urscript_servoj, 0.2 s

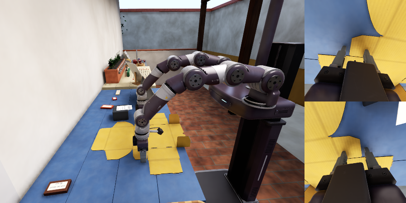R joints 1 76 9 51 6 43 -5, 589 -181 795, 1 7 -100, 1 -100 -7, 56. L joints 1 79 4 54 6 44 -4, 590 180 795, 0 -7 -100, 1 -100 7, 56. Torso joints 749. Base. Camera 582 789 1344, -6 -92 -39, -100 7 -1
servoj([0.0143, 1.3255, 0.1599, 0.8956, 0.0995, 0.7566, -0.0945]) # right
rq_move(103) # right
servoj([0.0124, 1.3773, 0.0630, 0.9378, 0.0994, 0.7661, -0.0785]) # left
rq_move(104) # left
set_torso([0.749])
set_base([0.000, 0.000, 0.0000])

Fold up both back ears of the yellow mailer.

servoj([0.0150, 1.3366, 0.1574, 0.8864, 0.1065, 0.7575, -0.1006]) # right
servoj([0.0148, 1.3928, 0.0600, 0.9240, 0.1093, 0.7706, -0.0890]) # left
rq_move(103) # left
set_torso([0.748])
set_base([0.000, 0.000, 0.0001])
